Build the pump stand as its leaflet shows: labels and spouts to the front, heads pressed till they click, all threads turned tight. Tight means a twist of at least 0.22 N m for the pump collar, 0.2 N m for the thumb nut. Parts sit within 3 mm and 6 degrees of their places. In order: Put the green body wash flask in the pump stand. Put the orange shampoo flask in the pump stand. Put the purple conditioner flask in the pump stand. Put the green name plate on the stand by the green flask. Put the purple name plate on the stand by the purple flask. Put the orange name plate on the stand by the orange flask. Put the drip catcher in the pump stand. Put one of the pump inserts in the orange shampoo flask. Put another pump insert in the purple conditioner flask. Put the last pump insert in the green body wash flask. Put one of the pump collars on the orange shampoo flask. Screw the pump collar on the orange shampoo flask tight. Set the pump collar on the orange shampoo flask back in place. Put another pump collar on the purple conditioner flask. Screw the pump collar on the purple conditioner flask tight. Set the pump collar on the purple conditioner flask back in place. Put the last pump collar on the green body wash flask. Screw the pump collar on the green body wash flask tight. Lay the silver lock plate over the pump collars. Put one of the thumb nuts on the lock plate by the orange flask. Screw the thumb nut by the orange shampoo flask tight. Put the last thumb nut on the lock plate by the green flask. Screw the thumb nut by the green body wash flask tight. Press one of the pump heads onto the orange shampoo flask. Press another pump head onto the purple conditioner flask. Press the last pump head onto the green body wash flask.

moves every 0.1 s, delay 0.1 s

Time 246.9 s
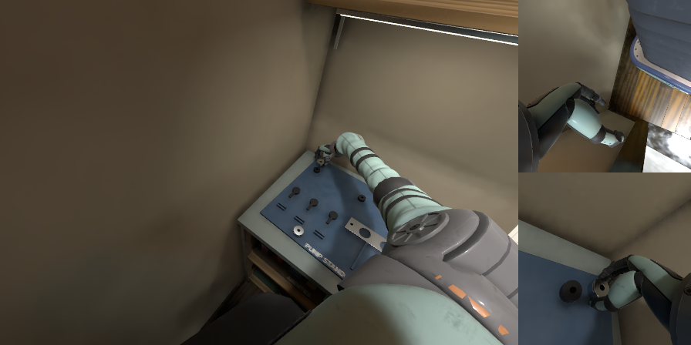C548 R569658410499600500469500595031t513517605i520561606m505561605e579595318 L427717190505585447541450424039t513496604i512425605m506464562e465613158 E469546

Rt500504500i500494500m500495500
Rt500502499i500498499m500499499
Rt501509498i499496499m500497499
Rt501516496i499494498m500494498
Rt501517496i499492498m500493498
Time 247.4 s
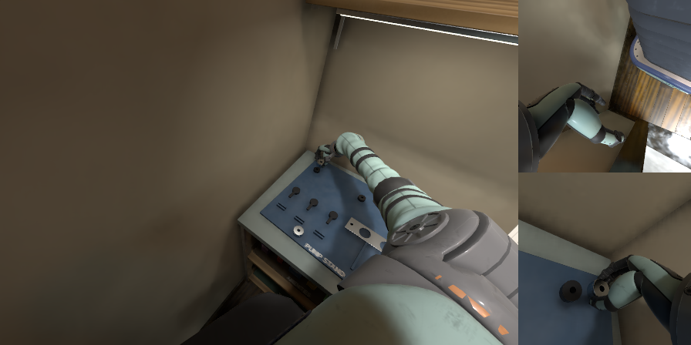C548 R569658410500600500469500595028t513519604i520558605m505559605e579595318 L427717190505585447541450424039t513496604i512425605m506464562e465613158 E469546

Ri499491498m500492497
R499496500
R499492499
R499486499t502516496
R499479499
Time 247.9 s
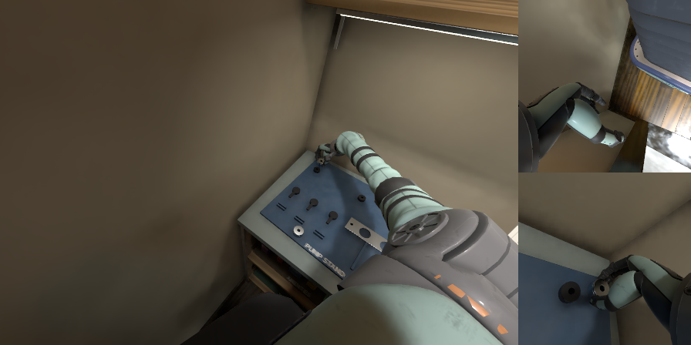C548 R569655410500600500469500595027t513519604i520558605m506559605e580594318 L427717190505585447541450424039t513496604i512425605m506464562e465613158 E469546

R499477499
R499480499
R499486499
R499491500
hold
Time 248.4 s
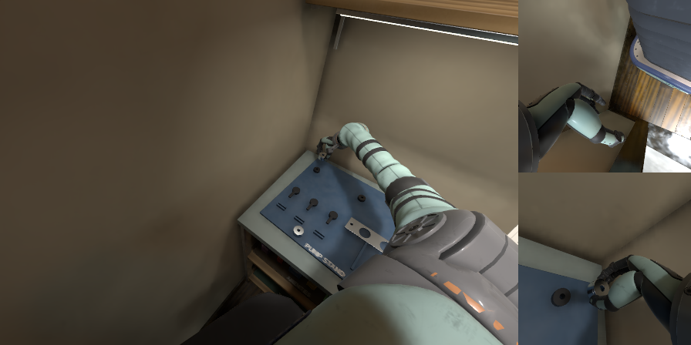C548 R569647410500600500470500595027t513519604i520558605m506559605e584592317 L427717190505585447541450424039t513496604i512425605m506464562e465613158 E469546

R499497499
hold
hold
hold
R500490500
R499480500
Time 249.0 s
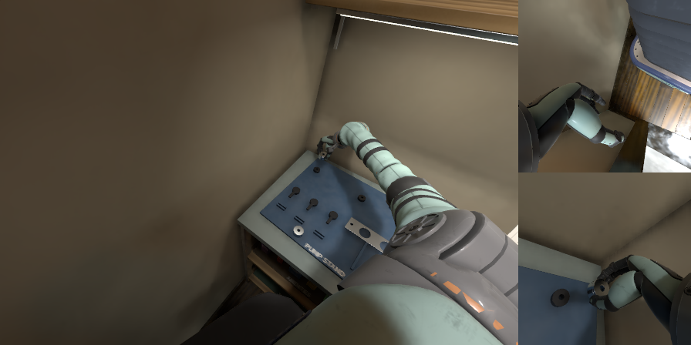C548 R569646410500600500469500595027t513519604i520558605m506559605e585591316 L427717190505585447541450424039t513496604i512425605m506464562e465613158 E469546

R499467499
R500457499
R499452499
R499449499
R499447499
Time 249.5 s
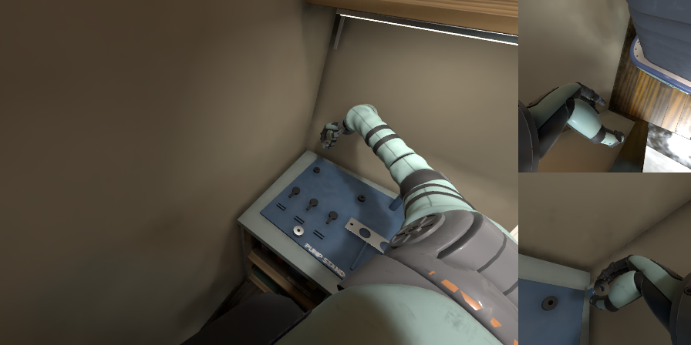C548 R569626410500600500470500595027t513519604i520558605m506559605e592583317 L427717190505585447541450424039t513496604i512425605m506464562e464613158 E469546

R498448498500499500500
R496450492500496500500e509482501
R493455484500492500500
R489467472499486500500
R485478462499480500500
